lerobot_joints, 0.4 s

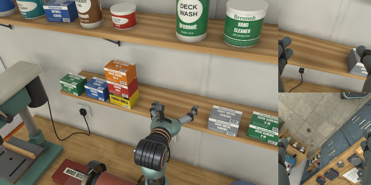R joints 12 142 77 -41 113 81, 324 -497 34, 0 0 -100, 0 100 0, 126, tips 0 -75 146, 12 74 147, -12 74 147. L joints 79 24 109 -25 -109 101, 516 510 118, 66 73 -17, 75 -64 17, 114, tips 0 66 146, 12 -65 147, -12 -66 146. Torso joints 703. Camera 239 -33 685, 22 75 -63, 94 -34 -8
{"right_j1.pos": 12.3, "right_j2.pos": 142.3, "right_j3.pos": 76.5, "right_j4.pos": -40.5, "right_j5.pos": 112.7, "right_j6.pos": 81.1, "right_grip.pos": 100, "right_thumb_x.pos": 0.0, "right_thumb_y.pos": -74.9, "right_thumb_z.pos": 145.6, "right_index_x.pos": 11.5, "right_index_y.pos": 73.6, "right_index_z.pos": 146.7, "right_middle_x.pos": -11.5, "right_middle_y.pos": 73.6, "right_middle_z.pos": 146.7, "left_j1.pos": 78.8, "left_j2.pos": 23.9, "left_j3.pos": 108.6, "left_j4.pos": -24.7, "left_j5.pos": -109.3, "left_j6.pos": 100.5, "left_grip.pos": 91, "left_thumb_x.pos": 0.0, "left_thumb_y.pos": 66.2, "left_thumb_z.pos": 145.5, "left_index_x.pos": 11.5, "left_index_y.pos": -64.9, "left_index_z.pos": 146.6, "left_middle_x.pos": -11.5, "left_middle_y.pos": -65.6, "left_middle_z.pos": 146.4, "t1.pos": 702.8}

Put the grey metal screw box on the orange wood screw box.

{"right_j1.pos": 12.4, "right_j2.pos": 142.2, "right_j3.pos": 76.6, "right_j4.pos": -40.5, "right_j5.pos": 112.8, "right_j6.pos": 81.1, "right_grip.pos": 100, "right_thumb_x.pos": 0.0, "right_thumb_y.pos": -74.9, "right_thumb_z.pos": 145.6, "right_index_x.pos": 11.5, "right_index_y.pos": 73.6, "right_index_z.pos": 146.8, "right_middle_x.pos": -11.5, "right_middle_y.pos": 73.6, "right_middle_z.pos": 146.8, "left_j1.pos": 75.9, "left_j2.pos": 6.4, "left_j3.pos": 103.6, "left_j4.pos": -38.6, "left_j5.pos": -100.1, "left_j6.pos": 97.9, "left_grip.pos": 91, "left_thumb_x.pos": 0.0, "left_thumb_y.pos": 66.7, "left_thumb_z.pos": 145.6, "left_index_x.pos": 11.5, "left_index_y.pos": -65.3, "left_index_z.pos": 147.3, "left_middle_x.pos": -11.5, "left_middle_y.pos": -65.5, "left_middle_z.pos": 147.2, "t1.pos": 702.8}
